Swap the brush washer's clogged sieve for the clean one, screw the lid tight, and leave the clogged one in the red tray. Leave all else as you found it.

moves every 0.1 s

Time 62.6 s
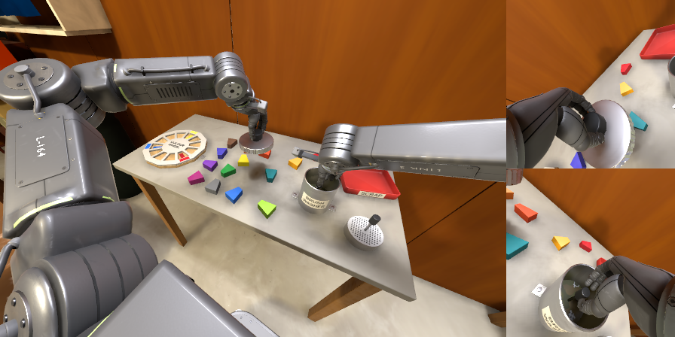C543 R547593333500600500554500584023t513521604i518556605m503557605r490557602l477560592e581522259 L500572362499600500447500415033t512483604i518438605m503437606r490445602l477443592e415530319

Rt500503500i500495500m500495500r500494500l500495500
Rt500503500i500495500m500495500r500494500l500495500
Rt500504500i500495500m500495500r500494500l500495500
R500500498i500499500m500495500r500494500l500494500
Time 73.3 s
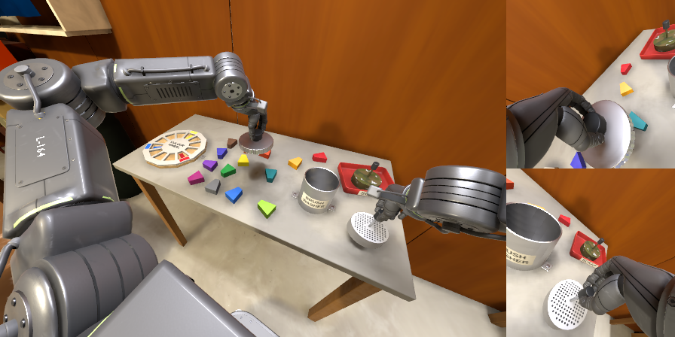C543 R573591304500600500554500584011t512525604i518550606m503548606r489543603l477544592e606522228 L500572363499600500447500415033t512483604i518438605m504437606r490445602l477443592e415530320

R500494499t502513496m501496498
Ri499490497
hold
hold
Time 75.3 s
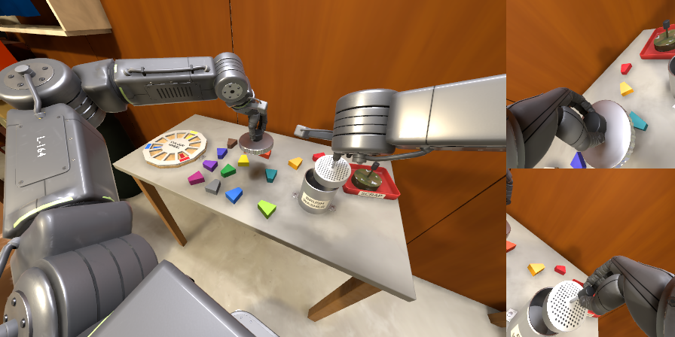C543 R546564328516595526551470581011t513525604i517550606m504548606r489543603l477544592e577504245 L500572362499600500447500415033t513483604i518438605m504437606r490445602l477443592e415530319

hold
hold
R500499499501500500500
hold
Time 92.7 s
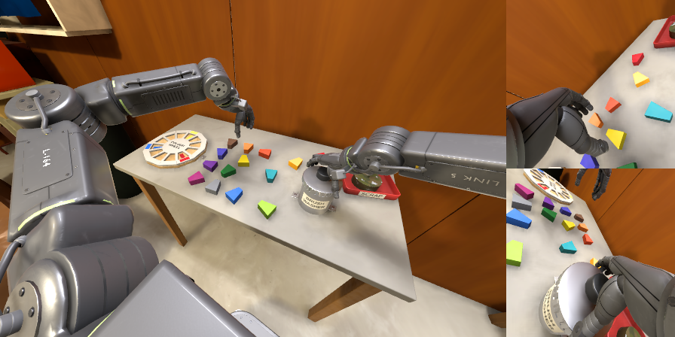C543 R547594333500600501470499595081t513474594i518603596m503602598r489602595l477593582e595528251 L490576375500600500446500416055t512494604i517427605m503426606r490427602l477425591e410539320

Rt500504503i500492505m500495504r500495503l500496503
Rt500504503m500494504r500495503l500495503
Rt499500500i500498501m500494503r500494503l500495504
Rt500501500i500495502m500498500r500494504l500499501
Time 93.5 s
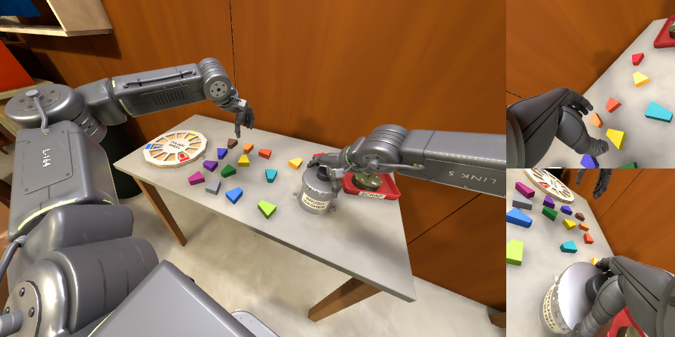C543 R547594333500600500470501595081t512480598i518597599m503597602r489594600l477588585e595528251 L490576375500600500446500416055t512494604i517427605m503426606r490427602l477425591e411539320

Rt503545506i499472507m500484503r501494502l500499501
Ri499472507
Rt503544506
hold
R501502498501505500500
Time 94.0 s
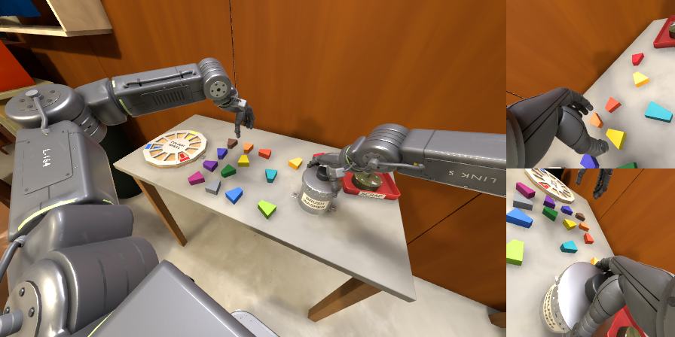C543 R547594333500600499470501595081t512481599i518598599m503597602r489594600l477587586e595528251 L490576375500600500446500416055t512494604i517427605m503426606r490427602l477425591e410539320

R501502499501513500500e491489502
R501502499500521500500
R502502499500527500500
R502502499501530500500t508542506i497470507m499482503r499492502
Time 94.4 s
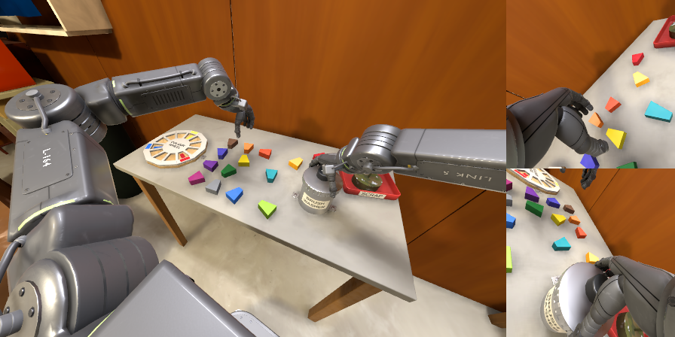C543 R547593333500600499490501599081t507481599i520598600m505597602r491596599l477587586e592524252 L490576375500600500446500416055t512494604i517427605m503426606r490427602l477425591e411539320

R503502499501530500500
R504502499501528500500t514542506i495470507e488498509
R505502499501525500500e492503509
R505502498501521500500t515541505i493472506m495482502e493504508
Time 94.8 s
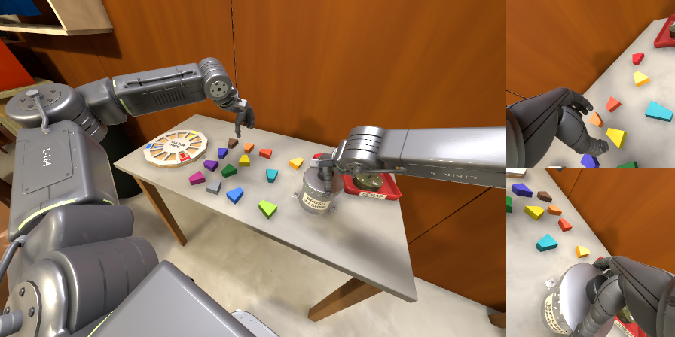C543 R547593333500600499515501599081t508481599i523596600m507597602r489595599l477587586e589522254 L490576375500600500446500416055t512494604i517427605m503426606r490427602l477425591e412539320

R505503498501517500500t516541505
R505503498501514499500t517541505i491472506m494481502
R505503498500512499500t518541505i491471506r501492503
R505503498500511499500t518540504
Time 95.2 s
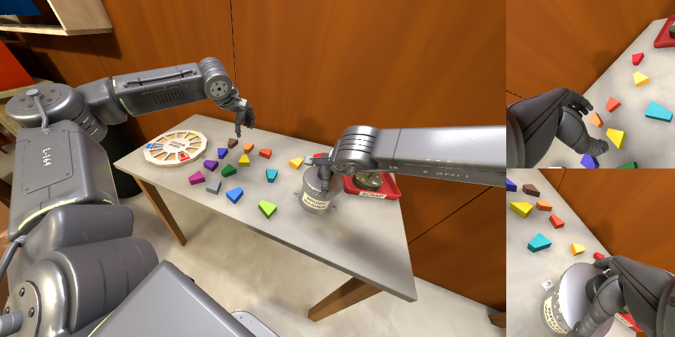C543 R547593333500600499525501597081t511481600i523597600m506597602r489595599l477587586e587522255 L490576375500600500446500416055t512494604i517427605m503426606r490427602l477425591e411539320

R504503497501511500500
R504503497501511500500t517540504i490470506r501491503
R501500498500500500500
hold
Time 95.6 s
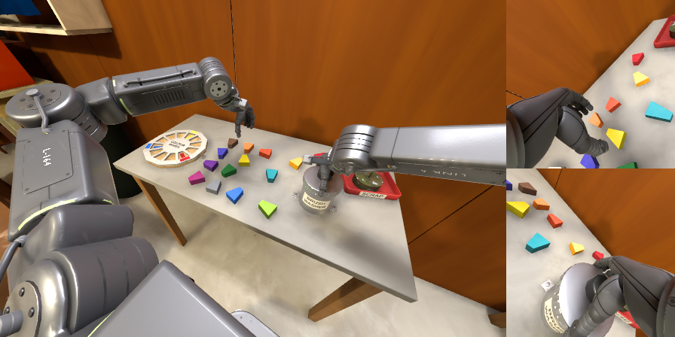C543 R547593333500600499527501596081t514482600i522597600m506597602r489595600l477587586e587522255 L490576375500600500446500416055t512494604i517427605m503426606r490427602l477425591e412539320

R502500498m495481502r502489503
hold
Rt509538504r504490503
Rt507538504m498482503r503491503
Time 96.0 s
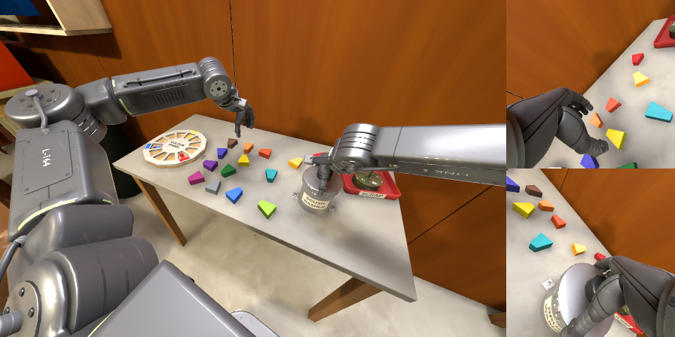C543 R546593333500600498522502597081t518482600i520597600m503597602r488594600l477587586e587522255 L490576375500600500446500416055t512494604i517427605m503426606r490427602l477425591e411539319

R502500498t501520505i497487504m499492502r502496501
R502499498t501500500i501500500m501500500r500500499
R502493498t501499499i500501499m500501499r500501499l500501499
R502484498t502498498i499501499m499501498r500501499l500502498
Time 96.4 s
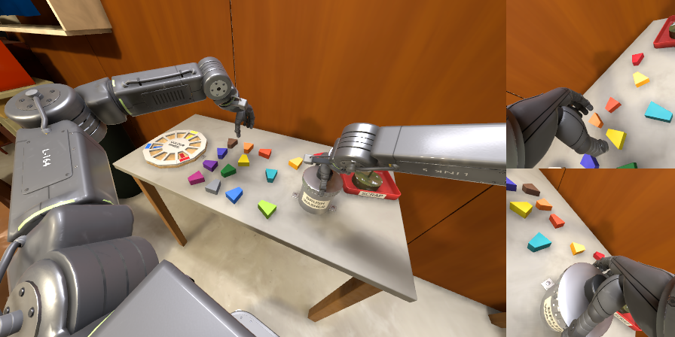C543 R546592333500600498524502597081t517481599i522599599m505599602r488596599l477587586e586522255 L490576375500600500446500416055t512494604i517427605m503426606r490427602l477425591e411539320

R501469498t501498498i498501499m499501498r500502499l500503498
R501456497502502500500t500497498i499503498m500503498r500503498l500504497
R510449492t498493495i499507494m500508494r501509494l500510492
R524451485t496489491i499511491m500511491r501510492l498515486
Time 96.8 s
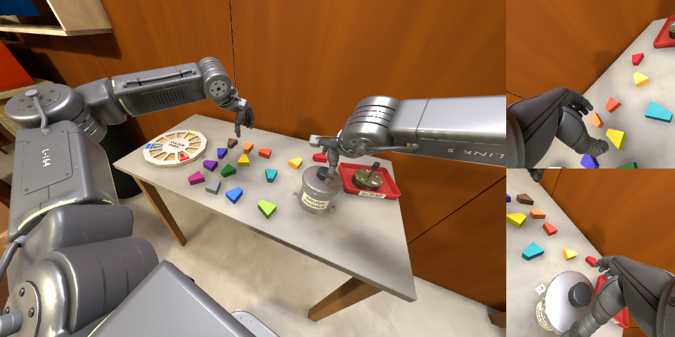C543 R548578332500600500527500596081t517475596i519603595m504604597r488602595l477595580e587517251 L490576375500600500446500416055t512494604i517427605m503426606r490427602l477425591e411539320

R538461477501500500500t496491492i498509493r501509494l498512489
R546474471r501507494l498507492e530493459
R544486472t498499498i499501499e528498462
R537493476
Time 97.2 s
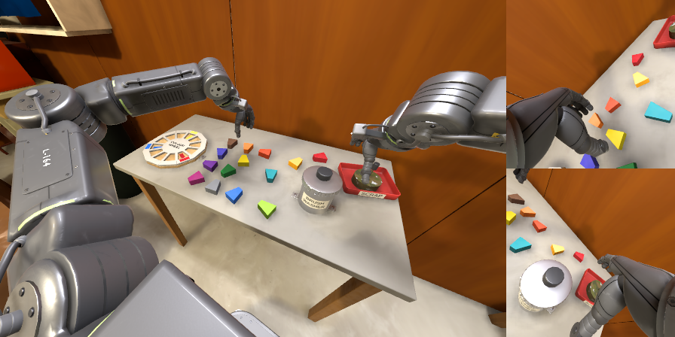C543 R561570324500600501526499596081t513468589i518610590m504611591r489610588l475604572e595514239 L490576375500600500446500416055t512494604i517427605m503426606r490427602l477425591e410539320

R525496483500500500500
hold
hold
hold
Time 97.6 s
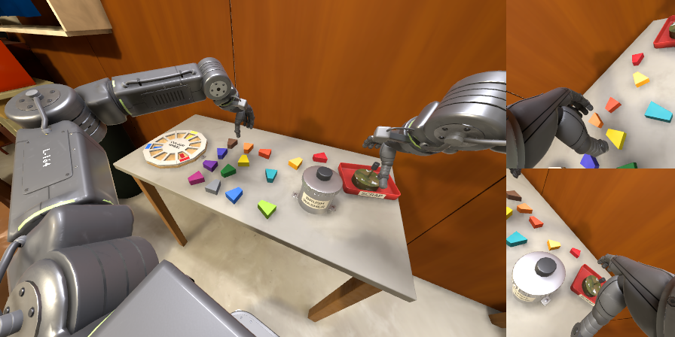C543 R566570321500600501527499596081t513468589i518610590m504611591r489611588l475603572e599515233 L490576375500600500446500416055t512494604i517427605m503426606r490427602l477425591e410539320

hold
hold
hold
R501500498
R502500498
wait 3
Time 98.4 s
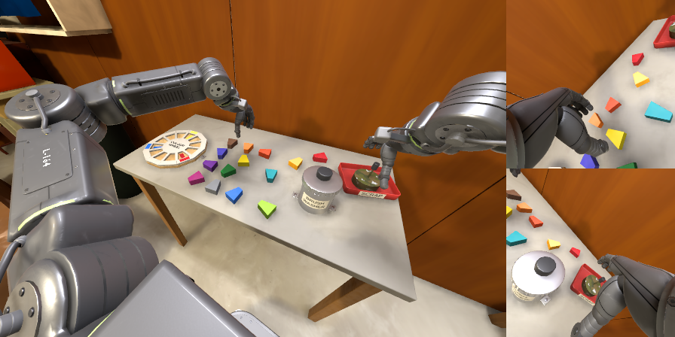C543 R567570321500600501527499596081t513468589i518610590m504611591r489611588l475604572e599515233 L490576375500600500446500416055t512494604i517427605m503426606r490427602l477425591e410539320

hold
hold
hold
hold
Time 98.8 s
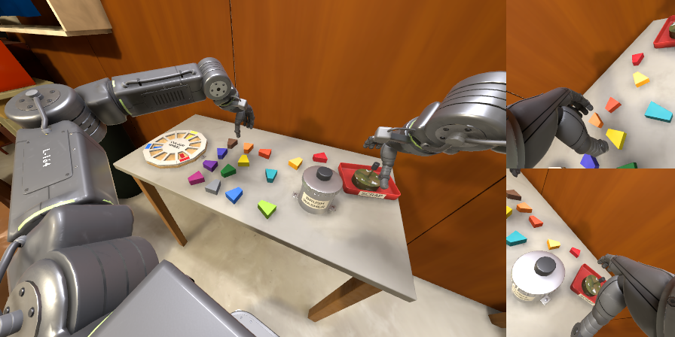C543 R567570321500600501527499596081t513468589i518610590m504611591r489611588l475604571e599515233 L490576375500600500446500416055t512494604i517427605m503426606r490427602l477425591e410539320

hold
hold
hold
hold
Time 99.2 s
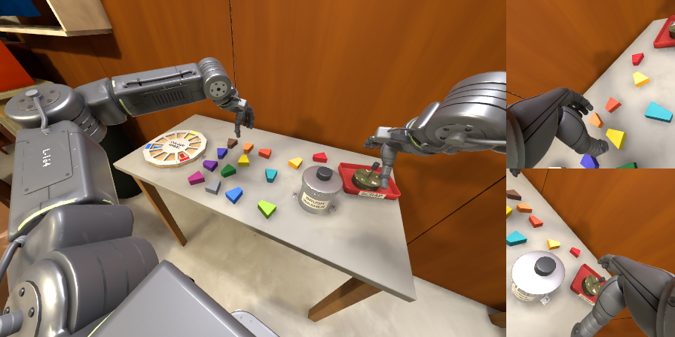C543 R567570321500600501527499596081t513468589i518610590m504611591r489611588l475604571e599515233 L490576375500600500446500416055t512494604i517427605m503426606r490427602l477425591e410539320

done
